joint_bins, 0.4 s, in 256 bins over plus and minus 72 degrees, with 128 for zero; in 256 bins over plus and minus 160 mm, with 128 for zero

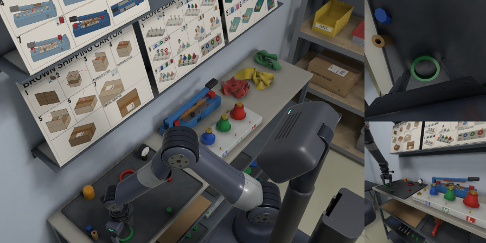R joints -37 51 85 0 44 22, 438 286 860, 0 0 -100, 26 -97 0, 84. Torso joints 541. Base. Camera -157 665 2114, 45 -54 -71, -77 -64 0

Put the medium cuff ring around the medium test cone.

128 128 128 128 128 128 133 128 128 128 128
